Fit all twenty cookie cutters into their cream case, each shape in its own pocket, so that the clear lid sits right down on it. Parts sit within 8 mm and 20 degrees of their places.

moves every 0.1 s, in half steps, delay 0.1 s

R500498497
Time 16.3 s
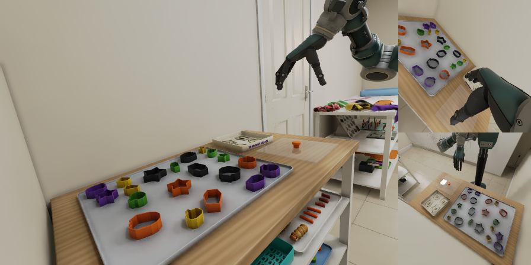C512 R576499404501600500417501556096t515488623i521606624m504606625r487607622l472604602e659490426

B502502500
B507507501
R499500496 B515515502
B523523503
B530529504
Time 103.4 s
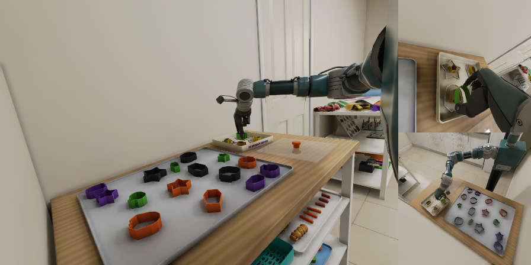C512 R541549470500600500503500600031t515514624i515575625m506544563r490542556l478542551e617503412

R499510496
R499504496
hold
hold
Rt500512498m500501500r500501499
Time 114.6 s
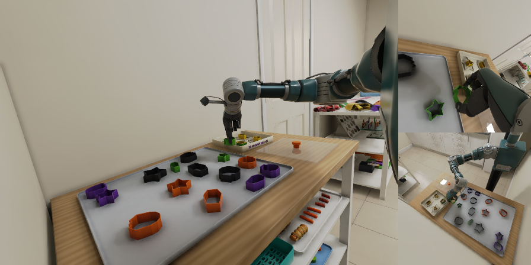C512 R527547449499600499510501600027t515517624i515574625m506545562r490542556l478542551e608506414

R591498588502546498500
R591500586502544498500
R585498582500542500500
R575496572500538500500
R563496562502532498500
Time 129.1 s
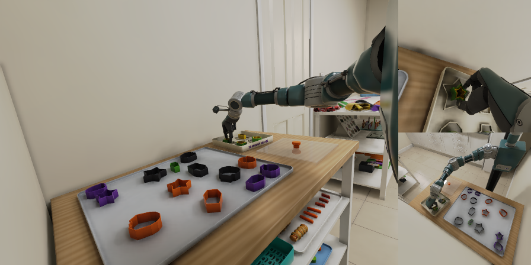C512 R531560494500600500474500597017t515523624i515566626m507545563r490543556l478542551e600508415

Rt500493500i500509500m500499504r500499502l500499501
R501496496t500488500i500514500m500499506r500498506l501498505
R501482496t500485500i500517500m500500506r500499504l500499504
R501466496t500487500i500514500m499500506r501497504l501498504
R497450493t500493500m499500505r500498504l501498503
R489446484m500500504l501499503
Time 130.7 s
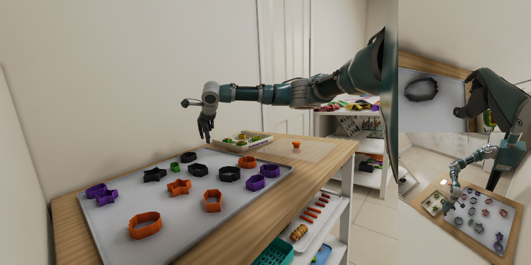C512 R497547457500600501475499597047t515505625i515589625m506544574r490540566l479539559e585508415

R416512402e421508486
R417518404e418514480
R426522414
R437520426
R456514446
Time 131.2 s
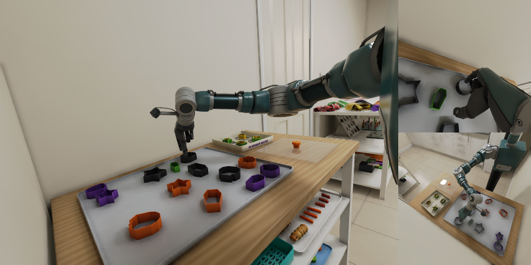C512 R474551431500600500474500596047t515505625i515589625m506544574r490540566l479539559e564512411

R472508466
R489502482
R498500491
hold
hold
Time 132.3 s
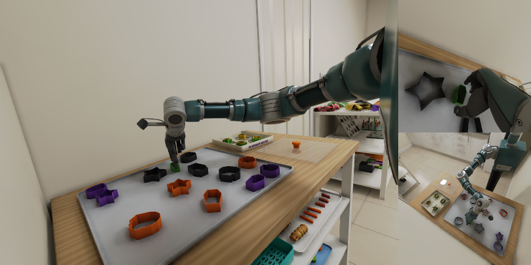C512 R467558423500600500474500596041t515508625i515583625m506544574r490540566l479539559e557516407

R501508496t500503500i500495500
Rt500503500i500495500
Rt500503500i500495500
R500498498t500499500i501500500
Rt501504500i501497500m500500499
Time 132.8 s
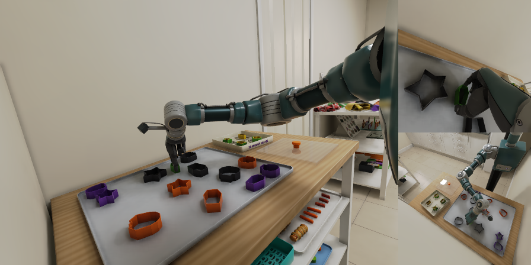C512 R467560423500600500474500596034t515511625i515576625m506544574r490540566l479539559e557517407

Rt501509499i501492499m500500497r500500497l500501498
Rt501512499i501489499l501500497
R500496498t500511499m500500497r500500497l501501497
R500482498t500512499i501487498m500500497r500500497l501501498
R502466498m500500497r500500497l501501498e499480506
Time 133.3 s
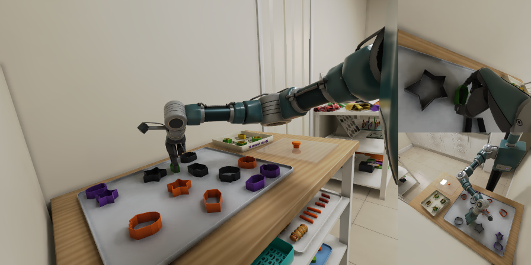C512 R467560423500600500474500596032t515513624i515575625m506544571r490540563l479539556e557517407

R504452499m500500497r500500497l500500498e500474508
R507444504t500513499m500500497r500500497l500500498e502474509
R522454521500498500500e520478514
R541468539m500500497r500501497l500501498
R563486562500498500500
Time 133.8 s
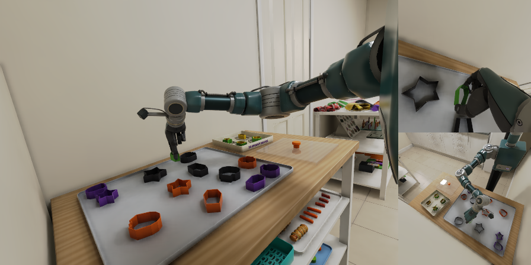C512 R469548425500600500473500596032t515513625i515575625m506544567r490540559l479540553e559511409

R578494577500496500500
R589500585500496498500m500501498r500501499l500501499
R589500587500496500500e591488516
R589500587500496500500
R589498587r499501499
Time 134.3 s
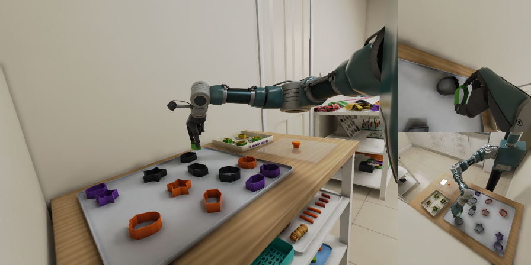C512 R490547447500600500470500595032t515513625i515575625m506545563r490542557l478542551e581509415

R591498587502496500500
R591498587
R591498588500496500500e560482498
R589500587
R588498589500496500500
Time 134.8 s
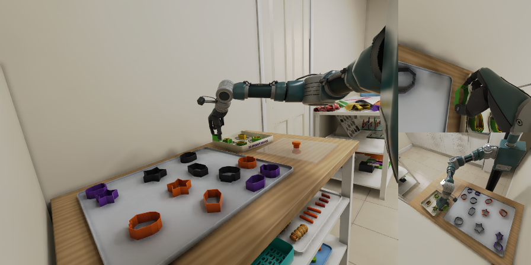C512 R515547471500600500467500594032t515513625i515575625m506545563r490542556l478542551e600506415

R589498587
R587498587502496500500
R584498582
R573498572502498500500
R561496561502498500500
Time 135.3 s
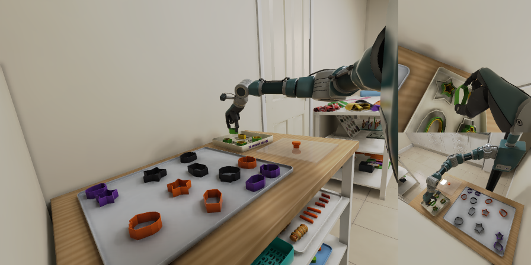C512 R539547495500600500464500593032t515513625i515575625m506545563r490542556l478542551e607504414

R546498544
R531502529
R518508514
R507512504500498498500
R502516498
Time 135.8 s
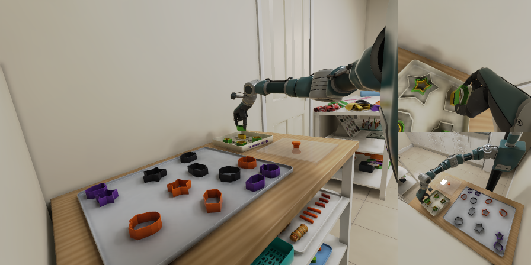C512 R550548507500600500463500593032t515513625i515575625m506545563r490542556l478542551e605503415

R500514498502500500500
R501510496
R501504496
hold
hold
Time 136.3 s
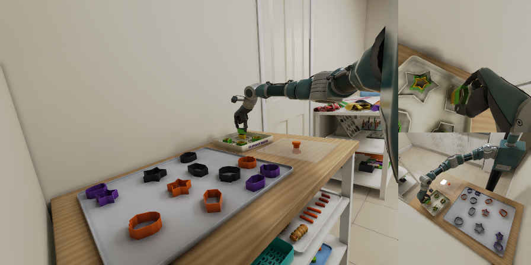C512 R551551508500600501462499592032t515513625i515575625m506545563r490542556l478542551e605505415

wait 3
R499500496500498500500
R498502498500496500500
R498506500500496500500
R498508498
R499508496
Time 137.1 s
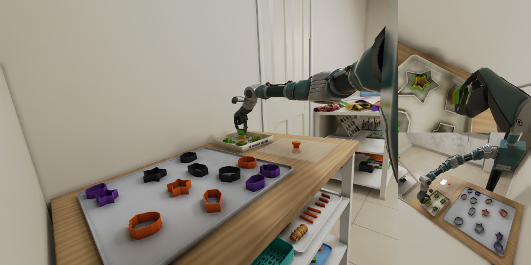C512 R550553508500600500460500592032t515513625i515575625m506545563r490542556l478542551e604505415

R501508496
R501508496
R501508496e496498499
R499508496
R501506496
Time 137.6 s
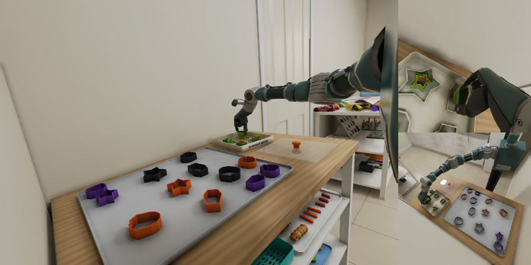C512 R551556508500600500460500592032t515513625i515575625m506545563r490542556l478542551e604506415

R501510494
R501510496500498500500
R501508496
R499506496
R501506496
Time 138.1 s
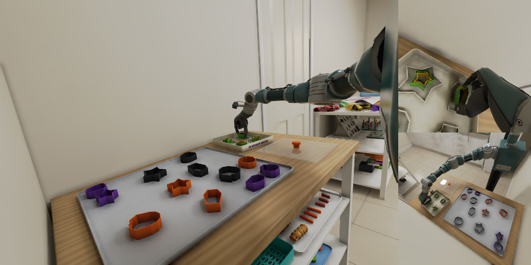C512 R551559508500600500459500591032t515513625i515575625m506545563r490542556l478542551e604506415

R501504496
R501502496
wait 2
Rt501506499i501494499
Rt500499500i500499500
Ri500501500
Rt500499500i500502500
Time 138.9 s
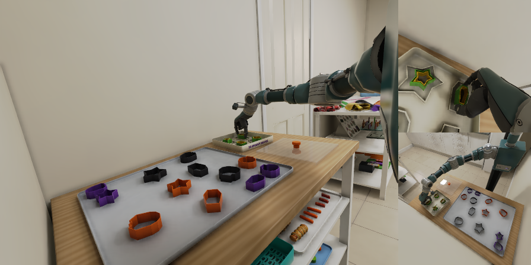C512 R551560508500600500459500591035t515511624i515576625m506545563r490542556l478542551e603507414

Rt500498500i500502500
Rt500497500i500503500
Rt500494500i500508500m500499504r500500503l501498502
Rt500497500i500508500m500500506r500499504l500499503
Rt500499500m500500506r500498507l501498506
Rt500501500m500500506
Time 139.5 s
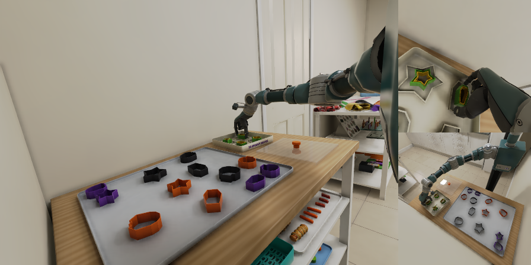C512 R551560508500600500459500591043t515506624i515584625m506544566r490542558l478541553e603507414

R501490496m500499505r500500504l500500503
R501476496m500499504r500500502l500500502
R500458492r500500502l500500502
R499444484500496500500
R499446463500490500500r500500501
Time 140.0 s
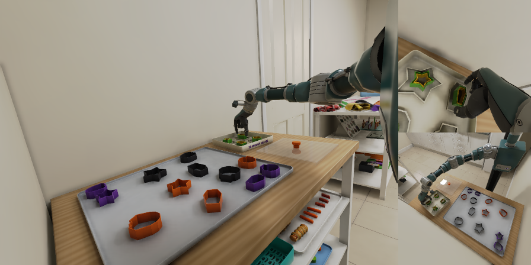C512 R551555508500600500459500591043t515507624i515586625m506543574r490540565l478540558e605505415

R499462433500480500500r500500501
R499480402500470500500
R498492377498462500500
R497498363498458500500
R496500358498458502500
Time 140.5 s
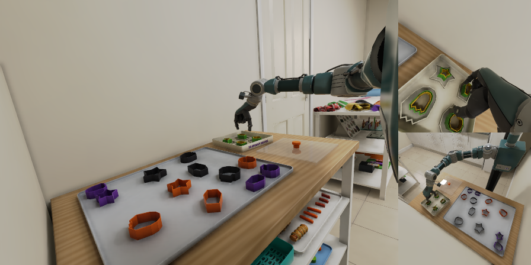C512 R550547488500600501441500581043t515507624i515586625m506543574r490540566l478540559e623501410

R496500356498456502500
R496500356498456500500
R498500359498456500500
R498500359498456502500
R496502358498456502500
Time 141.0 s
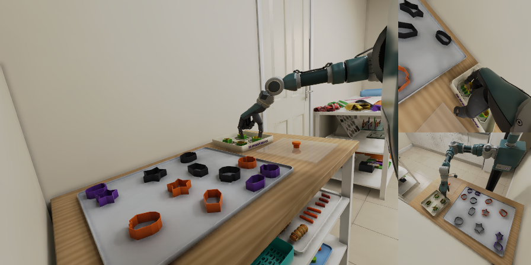C512 R549547451501600501414500551043t515507624i515586625m506543574r490540566l478540559e641490399

R496504358498456500500e532476472
R495510360498456500500
R495516360498456502500
R498522369496460501500
R497524385498464500500
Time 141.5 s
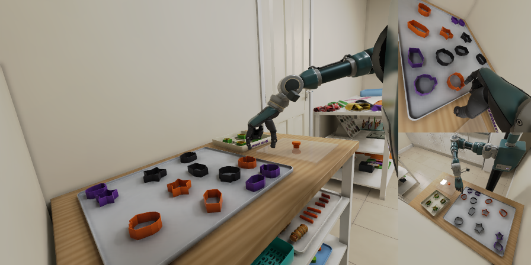C512 R548549414500600501401500513043t515507624i515586625m506543574r490540566l478540559e649483392

R496520409498472500500
R496514438498480500500
R499506465
R499502484500496500500
hold
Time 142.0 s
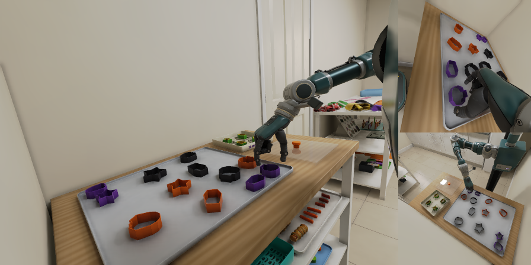C512 R547554394500600500400500491043t515507624i515586625m506543574r490540566l478540559e649482392

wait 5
R498500498
hold
R498500498
hold
hold
R498508498500500502500t500498500i500502500
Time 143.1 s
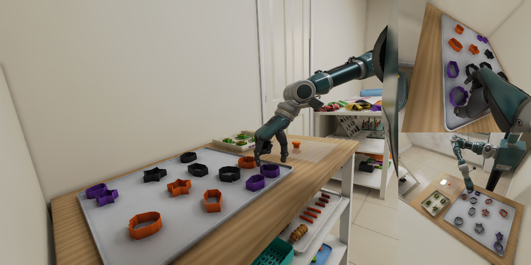C512 R547554393500600500401500490043t515507624i515586625m506543574r490540566l478540559e649483392

R498516498
R498520498i500502500
R499518496
R499510496
hold
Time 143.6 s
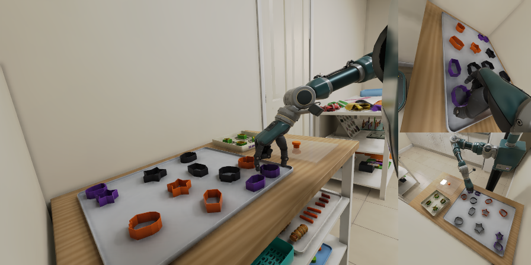C512 R547558393500600500401500490045t515506624i515588625m506543574r490540566l478540559e648483393

R500500498
hold
Rt500502500i500498500
R498502498t500504500i500495500
R500506498
R500508498t500504500i500495500
Rt500503500i500495500
Rt500503500i500495500
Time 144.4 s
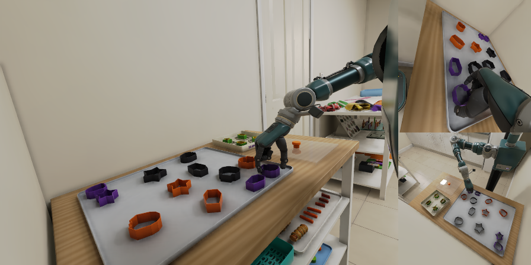C512 R547559394500600500401500490039t515509624i515583625m506543574r490540566l478540559e648484394

Rt500503500i500495500
Rt500503500i500495500
Rt501500500i500499500
R498500498t501505500i501495500m500500499r500500499
Rt501510499i501491499m500500497r500500497l501500498
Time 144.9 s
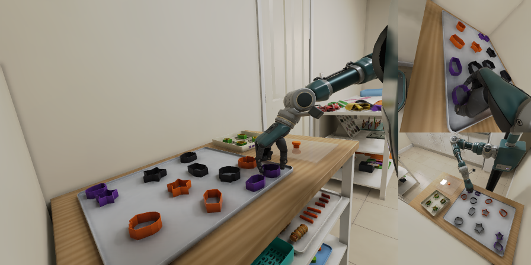C512 R547559394500600500401500490035t515511625i515578626m506543574r490540566l478540559e648484394

R498498498t500512499i501489498
R501484496m500500497r500500497l501500497
R500468498t500513499i501488498m500500497r500500497
R500454500m500500497l501500498
R501446506m500500497r500500497l500500498
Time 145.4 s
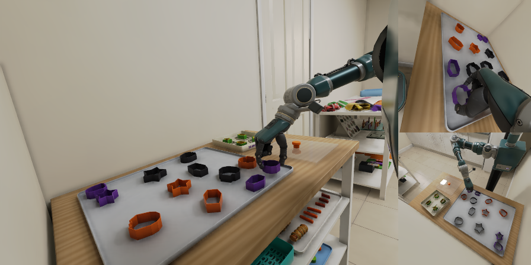C512 R547555394500600500400500490032t515513624i515577625m506544569r490540562l479540556e648483393

R506454530500502498500
R509472555m500500497r500501497l500500498
R515488587500504500500
R519496610500506500500m500500497r500501498l500501498
R523500621500508500500
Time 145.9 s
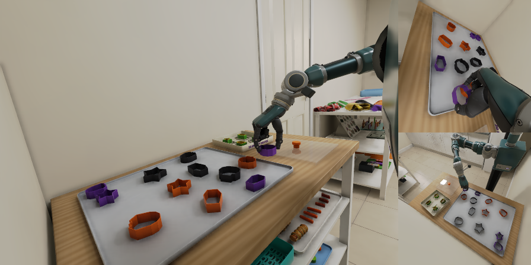C512 R550547409500600500400500493032t515513625i515577625m506544565r490541558l479540553e650481391

R522500625502508500500
R522500627502506500500m500501499r500501499l500501499
R522498625502506498500
R524498625502508498500
R524498625502508498500r500501499
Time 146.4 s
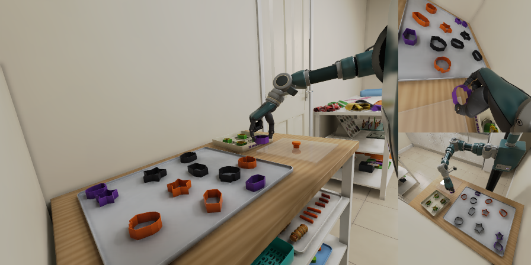C512 R557547444500600500400500499033t515513625i515577625m506545563r490542557l478541551e645487396

R522500623500506500500
R521498618502506500500
R520498606502506498500
R517498587502506498500e434524536
R514500564502504498500
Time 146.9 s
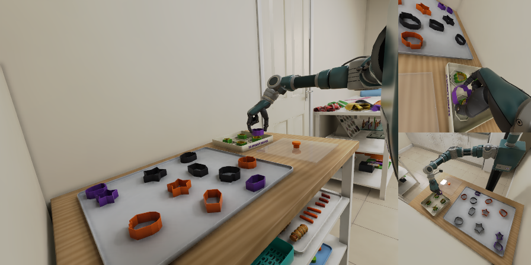C512 R563547475500600499400500505033t515513625i515577625m506545563r490543556l478541551e630497406

R509500545
R505508524502502498500
R502516509
R500518500
R500516498
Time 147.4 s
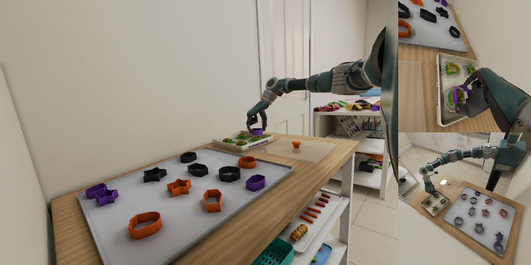C512 R565550484500600500400500506033t515513625i515577625m506545563r490543556l478541551e621500411

R501510496
R499506496
hold
hold
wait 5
R503496495
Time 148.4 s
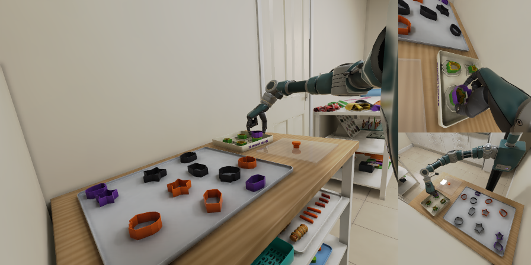C512 R564552484500600500400500506033t515513625i515577625m506545563r490543556l478541551e620501411

hold
hold
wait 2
R498500498500502500500
R496502497500506500500
R498506498
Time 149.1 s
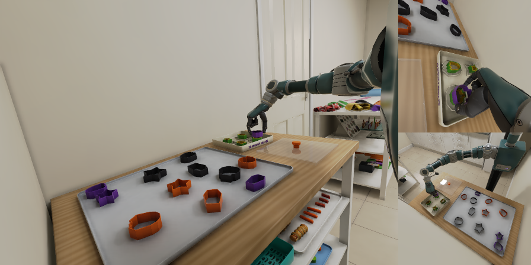C512 R565552484500600500400500507033t515513625i515577625m506545563r490543556l478541551e621501411

R501506496
R501508496
R499508496
R500508498
R500506498
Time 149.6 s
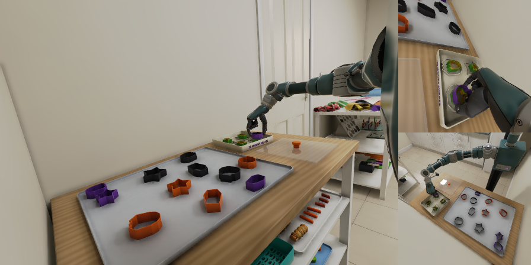C512 R564554484500600500400500509033t515513625i515577625m506545563r490543556l478541551e621501410

R501506496
R499508496
R501508496
R501508496
R501508496
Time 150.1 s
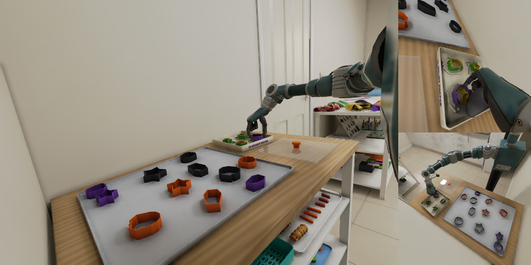C512 R564557484501600500400501509033t515513625i515577625m506545563r490543556l478541551e620502410

R499506496
R499504496
R501504496
hold
hold
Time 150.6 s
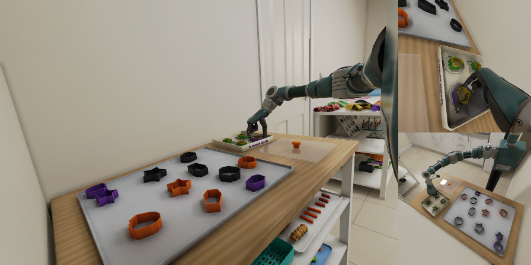C512 R564559484500600500400500509033t515513625i515577625m506545563r490543556l478541551e620503410

hold
Rt501507499i501494499
Rt499500500i500499500
Rt500499500i500501500
Rt500498500i500501500
Rt500498500i500502500
Rt500497500i500503500
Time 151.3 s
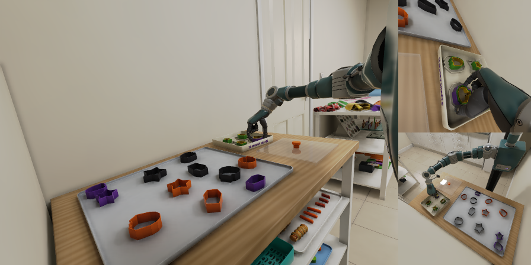C512 R565559484501600500400500509036t515511624i515579625m506545563r490543556l478541551e620503410

Rt500497500i500503500
Rt501500500i500504500m500499505r500500503l500499501
R498490498m500498507r500499504l501498506
R498476498m500499508r500498507l500499504
R497460493t500501500m500500506r500499504
R492446488m500501504r499501503l500500502
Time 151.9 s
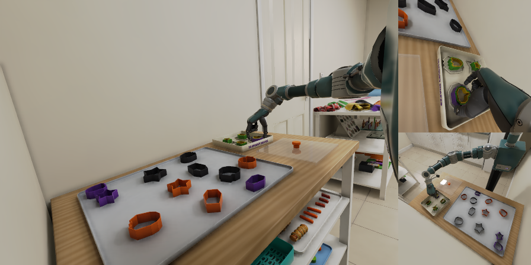C512 R564557484501600500400501509039t515509624i515583625m506543570r490541560l478540556e620503410

R476448477500496500500r500500502
R453462460500494500500r500500502
R430480443500492500500m500500501l501500502
R412492429500492500500r500499501e498498502
R402498421500490500500r500499501e489502504
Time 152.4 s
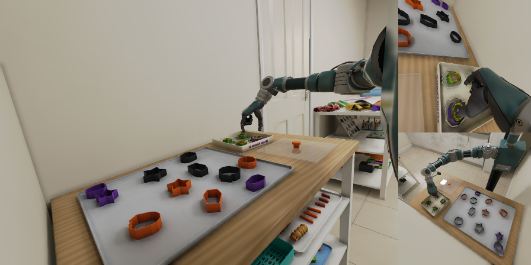C512 R555547477500600500400500505039t515510624i515584625m506544574r490541564l478540558e622500410

R400496419500490500500r500499501l500499501e480508506
R400498419500490502500e474508509
R400498419500490502500
R400498419500490500500
R400498419500490500500
